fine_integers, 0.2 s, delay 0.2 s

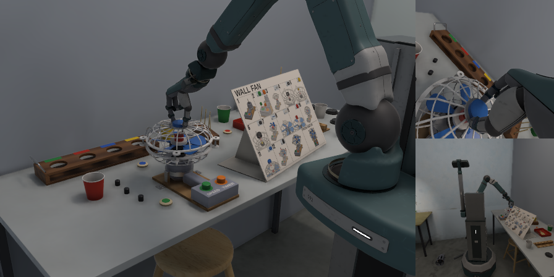R 214 -519 190, -3 -3 -100, 31 -95 2, 20, tips 15 22 124, 16 70 125, 6 45 63. Base. Camera 672 505 580, -44 -82 -37, -88 47 2
21420,-51900,19014,30760,4893,-556,1997,1532,2225,12432,1604,6962,12546,640,4481,6259,0,0,0

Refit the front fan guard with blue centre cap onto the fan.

21293,-52007,19152,30866,4528,-278,461,1799,4791,11699,1922,4395,11718,642,4488,6258,10,0,0
